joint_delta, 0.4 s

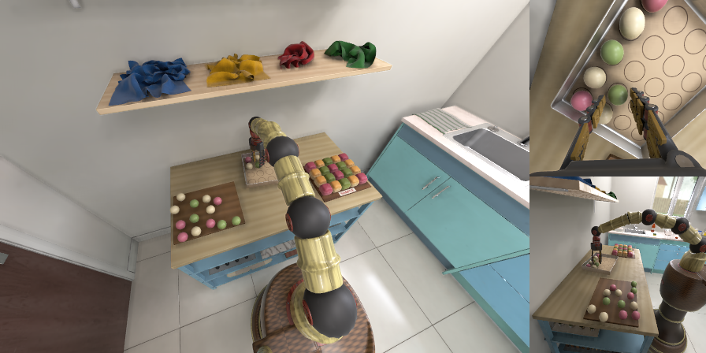R joints 2 57 14 45 0 64 -126, 839 -28 914, -1 0 -100, -83 -55 1, 51. Torso joints 256. Base. Camera 57 168 1742, 60 -19 -77, -29 -96 0

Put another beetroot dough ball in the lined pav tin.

R456392544602500461563505 B500500500
